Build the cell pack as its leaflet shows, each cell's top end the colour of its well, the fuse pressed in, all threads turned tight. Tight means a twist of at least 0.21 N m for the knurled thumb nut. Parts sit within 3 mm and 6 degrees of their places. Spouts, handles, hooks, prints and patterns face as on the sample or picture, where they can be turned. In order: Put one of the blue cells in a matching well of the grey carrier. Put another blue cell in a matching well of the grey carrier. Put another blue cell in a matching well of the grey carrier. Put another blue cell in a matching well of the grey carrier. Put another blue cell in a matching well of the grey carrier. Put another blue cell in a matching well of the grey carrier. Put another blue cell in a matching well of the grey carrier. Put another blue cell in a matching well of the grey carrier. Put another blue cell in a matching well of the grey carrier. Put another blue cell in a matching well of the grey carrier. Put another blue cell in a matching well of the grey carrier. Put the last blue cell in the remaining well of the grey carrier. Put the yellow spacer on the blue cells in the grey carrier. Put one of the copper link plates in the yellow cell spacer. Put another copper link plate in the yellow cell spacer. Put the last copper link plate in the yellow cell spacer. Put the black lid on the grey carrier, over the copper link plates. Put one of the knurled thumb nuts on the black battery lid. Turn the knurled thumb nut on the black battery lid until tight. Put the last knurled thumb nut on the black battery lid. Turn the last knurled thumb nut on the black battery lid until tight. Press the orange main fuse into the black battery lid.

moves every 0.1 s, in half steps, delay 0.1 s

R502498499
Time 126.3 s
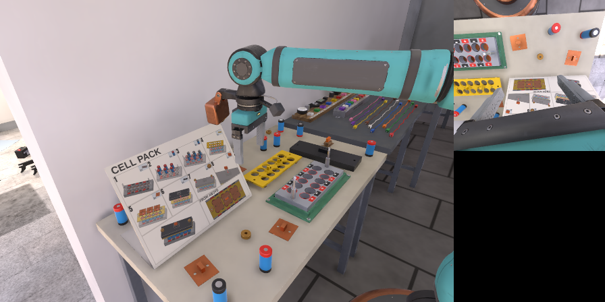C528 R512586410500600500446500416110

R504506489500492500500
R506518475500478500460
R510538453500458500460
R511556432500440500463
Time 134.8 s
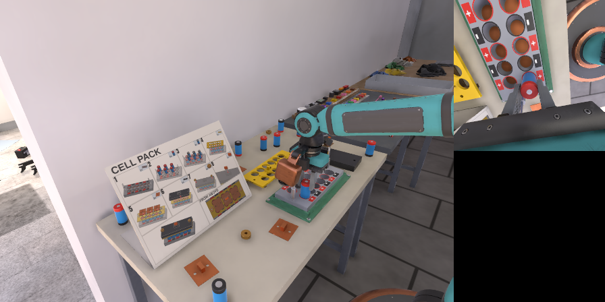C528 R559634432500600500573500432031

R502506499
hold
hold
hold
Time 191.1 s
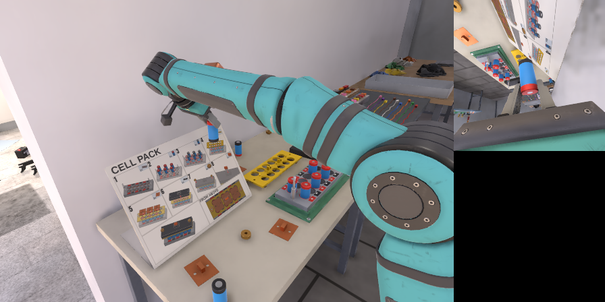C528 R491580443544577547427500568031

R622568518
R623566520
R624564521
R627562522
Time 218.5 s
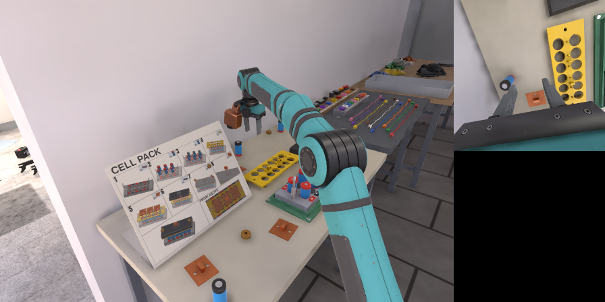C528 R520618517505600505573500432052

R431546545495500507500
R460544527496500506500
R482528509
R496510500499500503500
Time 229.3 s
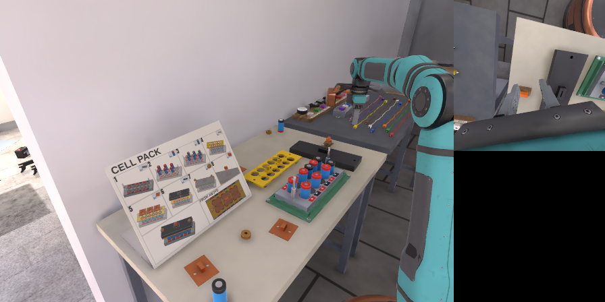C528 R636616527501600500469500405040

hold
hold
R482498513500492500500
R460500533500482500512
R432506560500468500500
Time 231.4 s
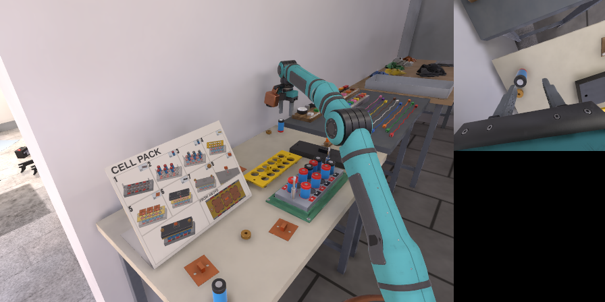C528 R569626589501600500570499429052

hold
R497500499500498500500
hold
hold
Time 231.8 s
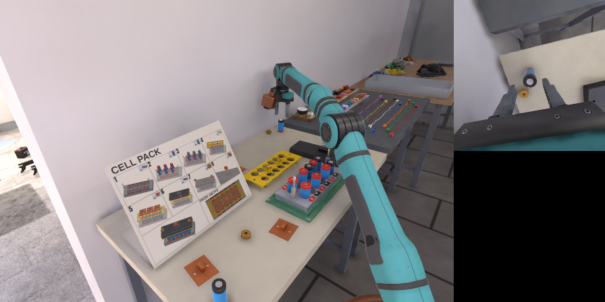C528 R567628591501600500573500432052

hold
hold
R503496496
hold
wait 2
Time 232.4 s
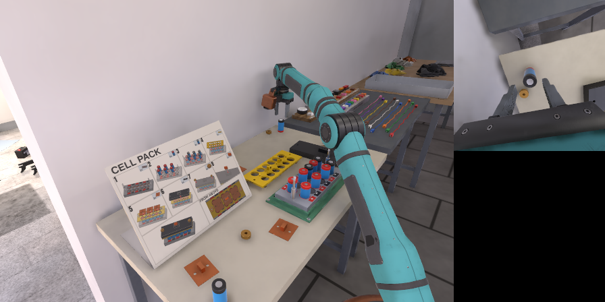C528 R567628591501600500573500432052

hold
R500514496
R499534494
R499548494
R497548495
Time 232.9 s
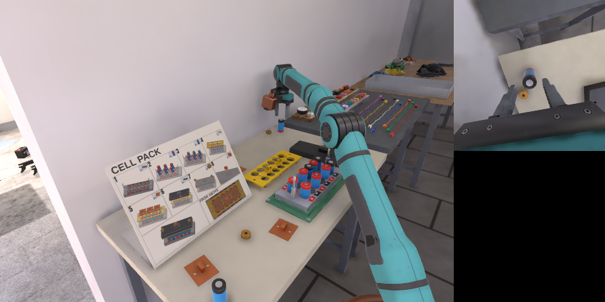C528 R567632591501600500573500432052

R498536496
R498524496
R501512497
hold
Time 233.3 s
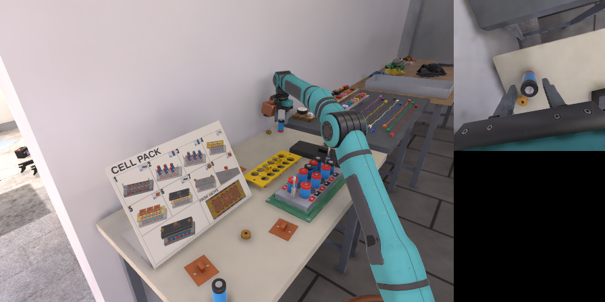C528 R567638590501600500573499432052

hold
R501496497500500500460
R501496497500500500460
R501496497500500500460
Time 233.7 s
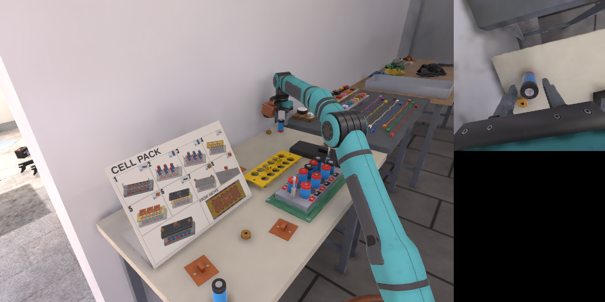C528 R567639590501600500573500432040

R501496497500500500469
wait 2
R500474496
R500450491
R501418479
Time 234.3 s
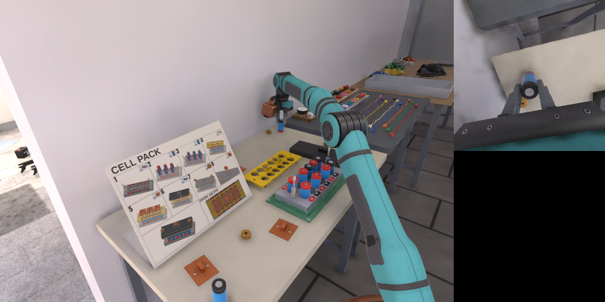C528 R567639590501600500573499432031

R504402462
R506398439
R508402416
R509416395
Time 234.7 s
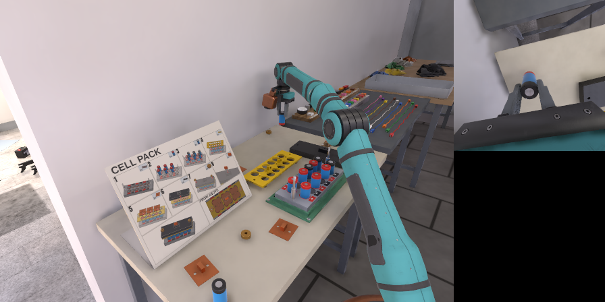C528 R568624586501600500573500432031

R511430381
R512446374
R513458369
R514466366
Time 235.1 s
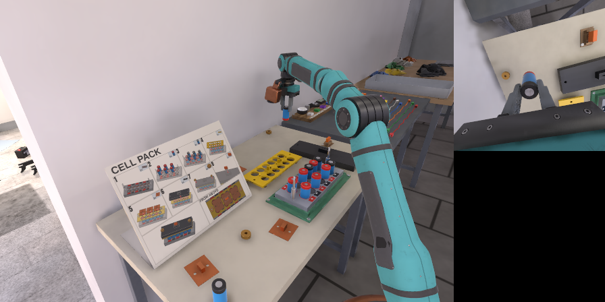C528 R569611564501600500573500432031

R513474364
R513480364
R513486364
R513490364
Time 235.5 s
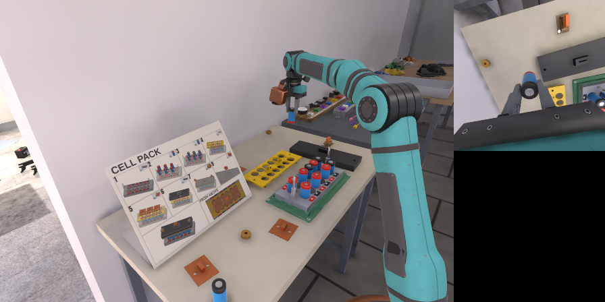C528 R571608542501600501573500432031

R513492364
R513494362
R513496362
R513496362
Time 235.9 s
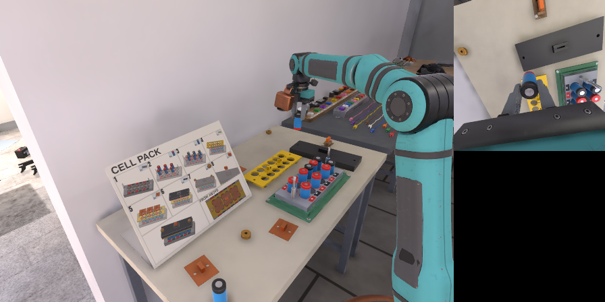C528 R573607519501600501573500432031

R513496364
R513496364
R513498364
R513500362
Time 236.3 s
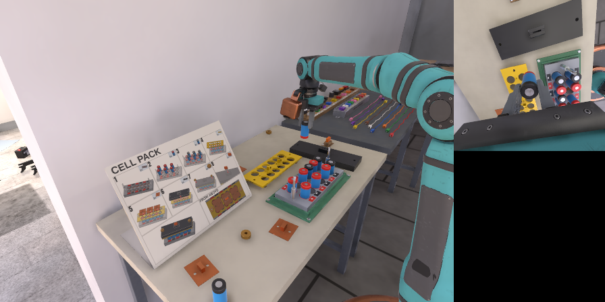C528 R575607496501600501573500432031

R513502362
R513504364
R513506364
R513512369
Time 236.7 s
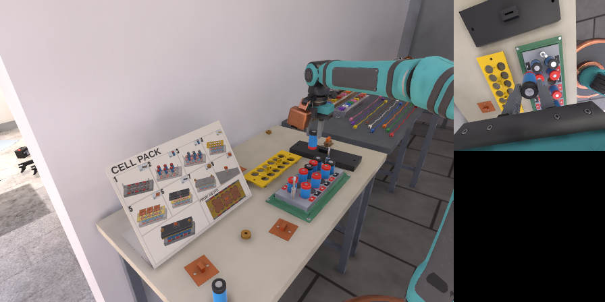C528 R577608476501600501573500432031

R512518380
R509528413
R505532451
R502526481
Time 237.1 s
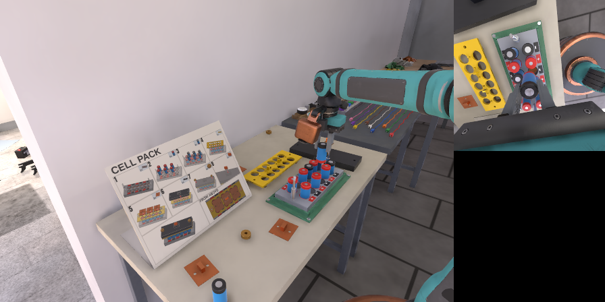C528 R579612454501600501573500432031

hold
hold
hold
R501516497
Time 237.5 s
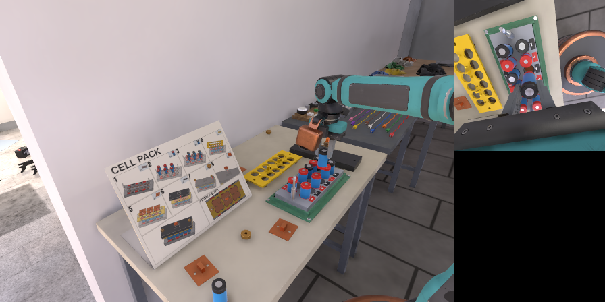C528 R579615453501600500573499432031

R502538499
R500560500
R500568500
R501560497
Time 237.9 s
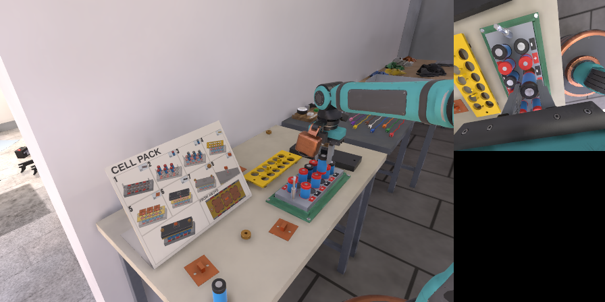C528 R579624454501600500573499432031

R501548497
R501534497
R502530499
R502528499
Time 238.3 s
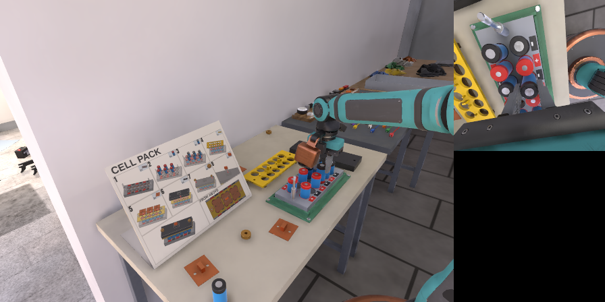C528 R579632453501600500573499432031

R502524499
R499514498
hold
hold
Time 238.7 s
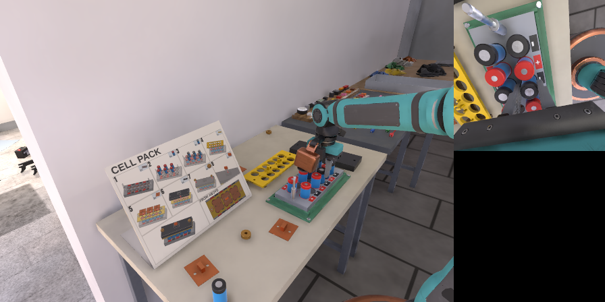C528 R579635454501600500573499432031

R501498497
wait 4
R500498500
hold
hold
R502498499500500500510
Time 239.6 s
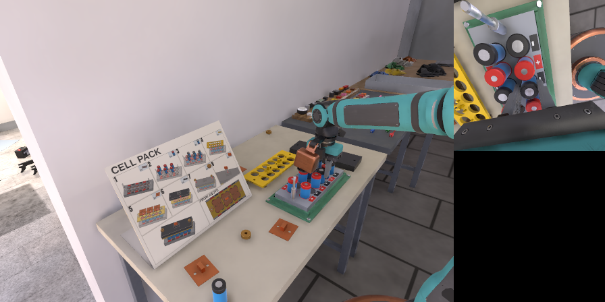C528 R579635454501600500573499432031

R502498499500500500509
hold
hold
R501486497
R501462497
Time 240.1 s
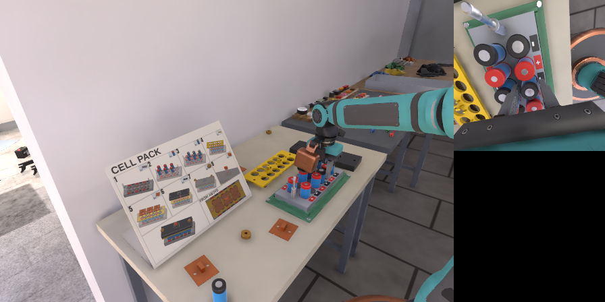C528 R579635454501600500573499432040

R491436487
R474414466
R451416437
R433432413
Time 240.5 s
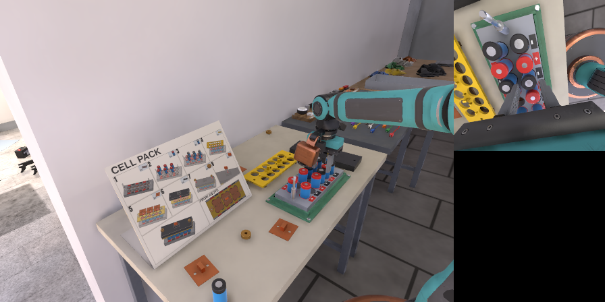C528 R576625451501600500573499432040

R419452399501500502512
R413468391
R411478388
R411486388
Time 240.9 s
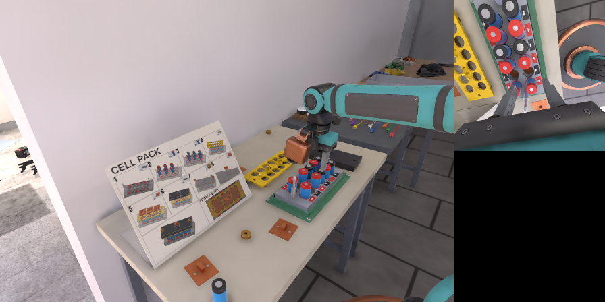C528 R563617434501600501573500432052

R411490388
R409492389498500501500
R409494387
R409496387
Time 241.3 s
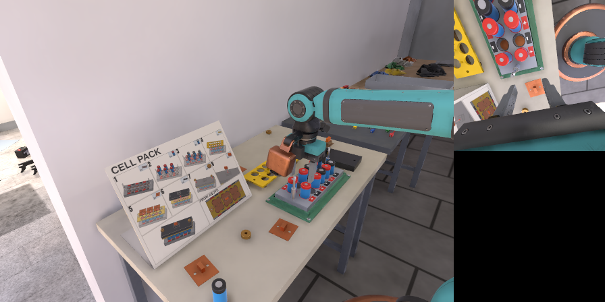C528 R549615418501600501573500432052

R410498386
R410500386
R409500387
R409502387
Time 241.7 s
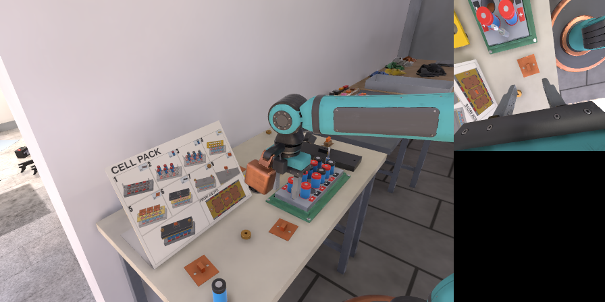C528 R532615397501600501573500432052

R409502387
R410504386
R409508387
R409510387
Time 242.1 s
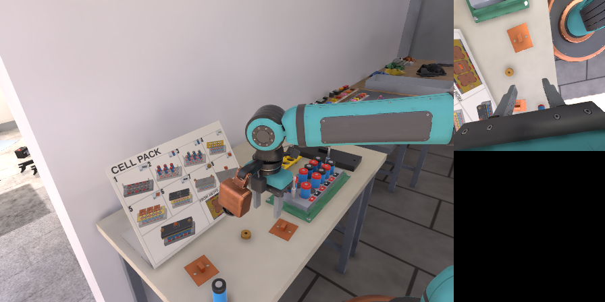C528 R516615378501600501573500432052

R409514387
R410520386
R412528389
R417540396
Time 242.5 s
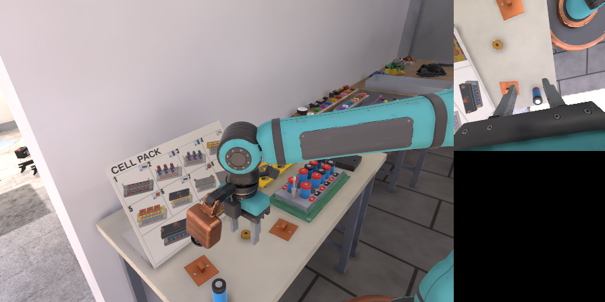C528 R502617362501600501573500432052

R432550415
R454552442
R476542469
R491524487
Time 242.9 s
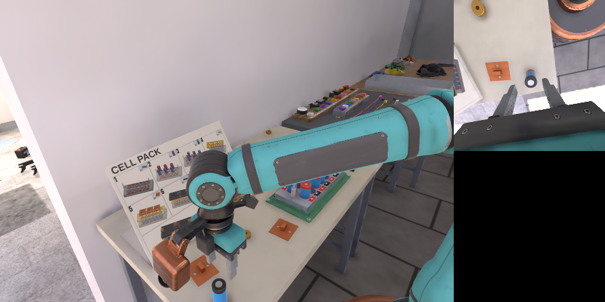C528 R489626346501600501573500432052

hold
hold
hold
R503498501
hold
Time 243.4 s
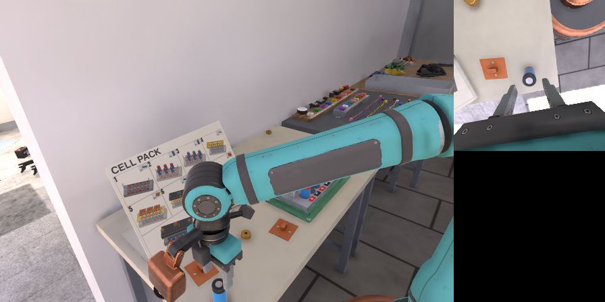C528 R488628345501600500573500432052

R504498503
R504498503
hold
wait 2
R503516501
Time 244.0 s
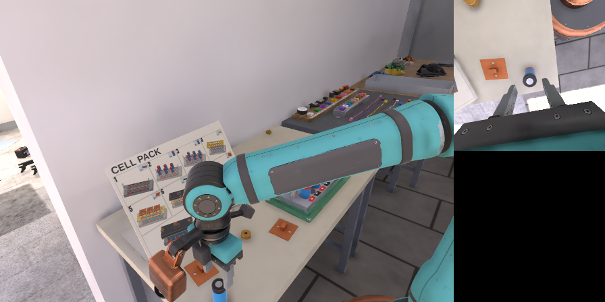C528 R489628346501600500573500432052

R504534498
R504548498
R502548499
R502538499
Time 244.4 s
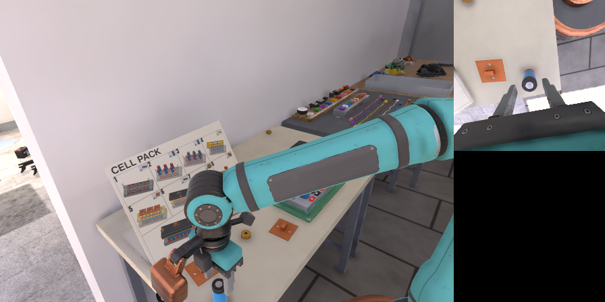C528 R489634346501600500573500432052

R503528501
hold
hold
hold
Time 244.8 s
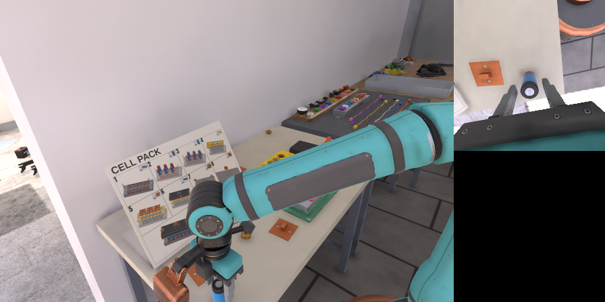C528 R489639346501600500573500432052

R502498499500500500460
R502498499500500500460
R502498499500500500460
R503498501500500500490
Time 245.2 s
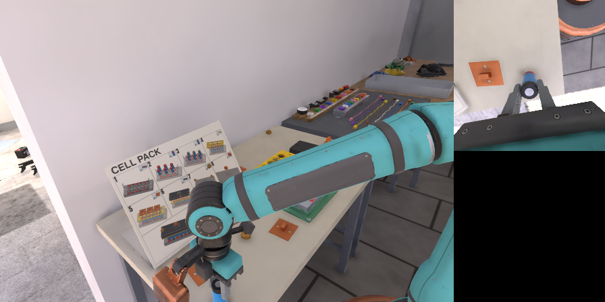C528 R489639346501600500573500432031

R503498501500500500490
R503498501500500500490
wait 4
R503476501
R506450504
R513414514
R523392524
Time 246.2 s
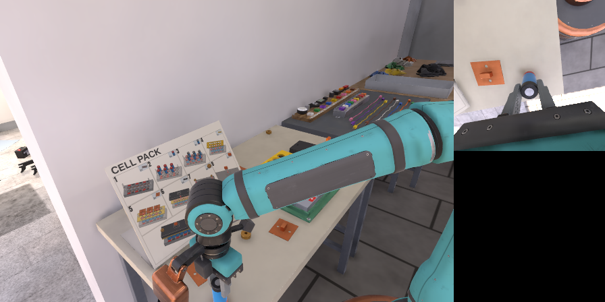C528 R489635346501600500573500432031

R537386544
R550392560
R562408576
R571424585
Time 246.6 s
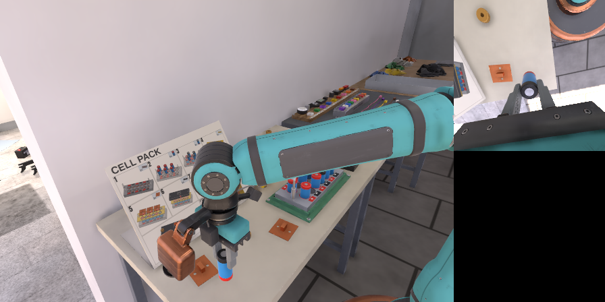C528 R495616354501600500573500432031

R577442594
R583454600
R584466603
R587474604
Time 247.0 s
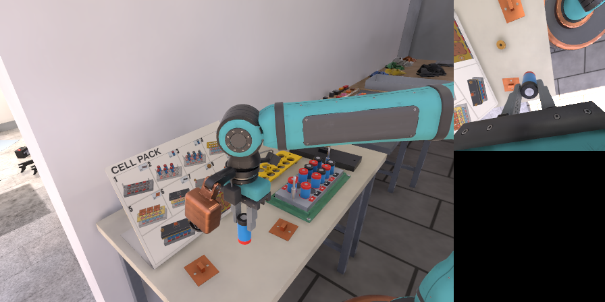C528 R508607369500600500573499432031

R587482604
R587488604
R585492605
R586494607
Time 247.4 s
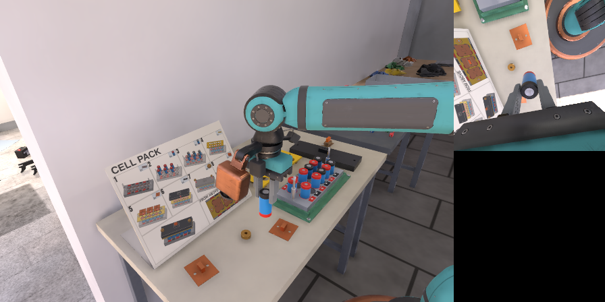C528 R521604385500600500573499432031

R586498607
R588498606
R588500606
R588500606
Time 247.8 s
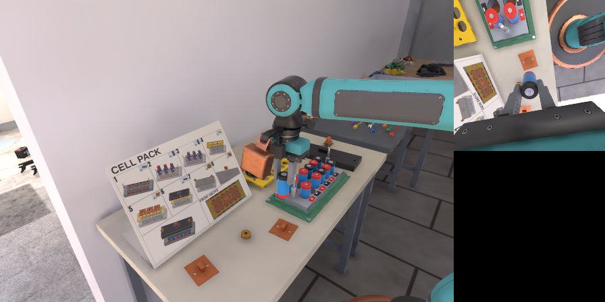C528 R537603405500600500573500432031

R586500607
R586500607
R586504607
R584512603
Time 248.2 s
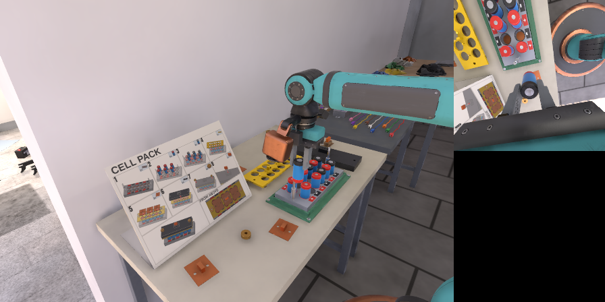C528 R552603422500600500573500432031

R577532594
R566552579
R543560552
R524554526
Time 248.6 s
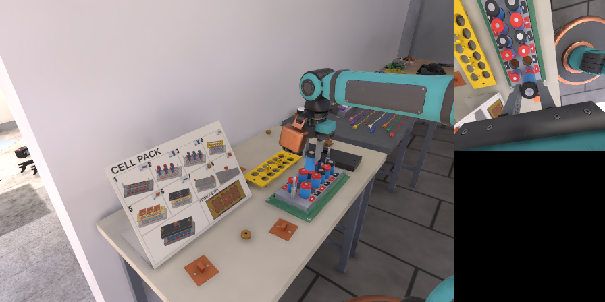C528 R564609438500600500573500432031

R509534509
R503516501
hold
hold
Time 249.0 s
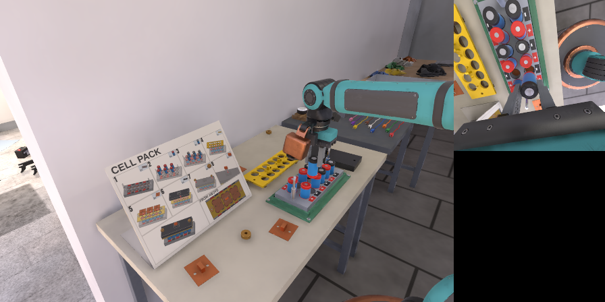C528 R566615440501600500573500432031

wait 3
R501498497
hold
hold
R501518497
R501540497
R499562498
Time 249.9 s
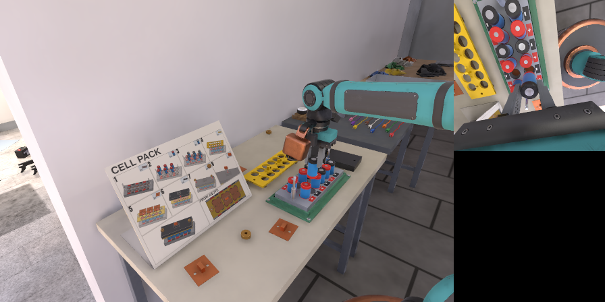C528 R566617440501600500573500432031

R499568498
R501560497
R503548496
R502534499
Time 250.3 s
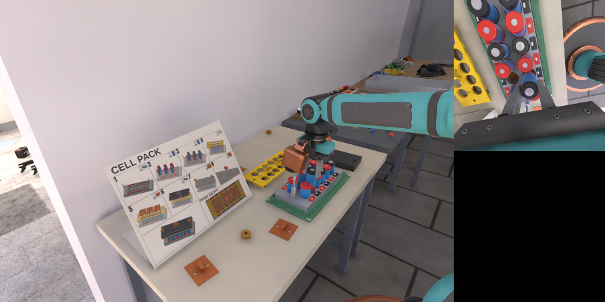C528 R566628440501600500573499432031

R502530499
R500528500
R501524497
R501516497
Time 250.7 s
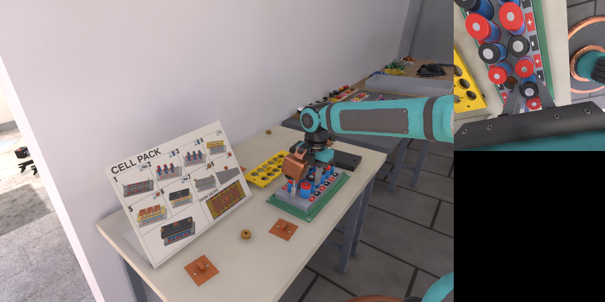C528 R566634440501600500573499432031

hold
hold
hold
R502500499500500500510
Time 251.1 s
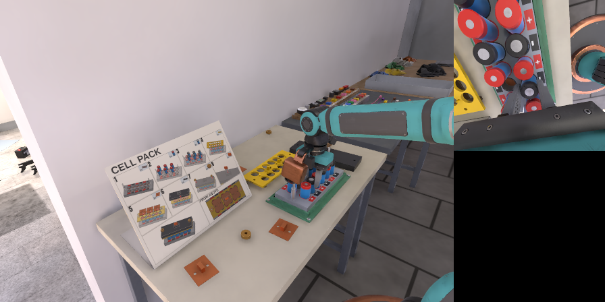C528 R566635439501600500573500432031

R502500499500500500509
hold
hold
R501486497
R501464497
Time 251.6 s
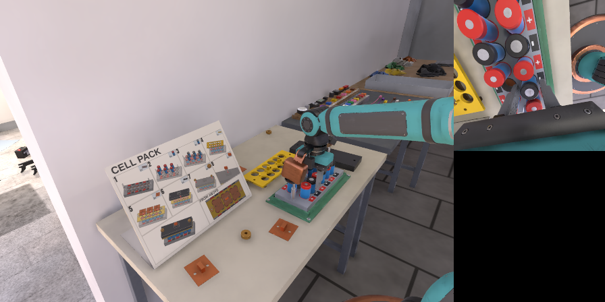C528 R566636440501600500573500432040

R493436490500502500500
R477414476500508500500
R457410454500516500500
R439416434500520500500
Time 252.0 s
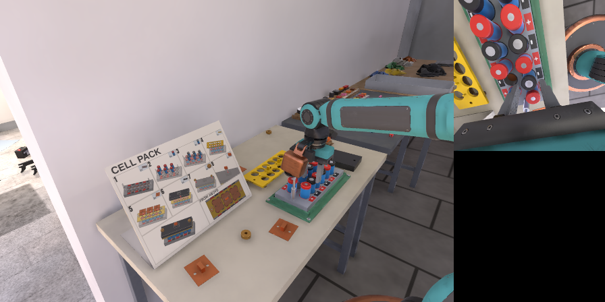C528 R565627438501600500572500431040

R425426421500522500500
R419432413500522500500
R418434411500522500500
R418436411499522503500
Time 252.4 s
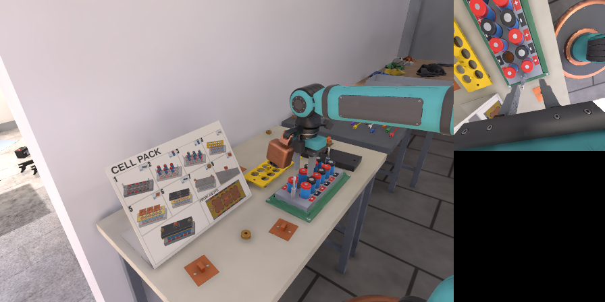C528 R553614427501600501563500423040

R416438412499522503500
R416438412499520503500
R416438412498520501500
R418436411498522501500
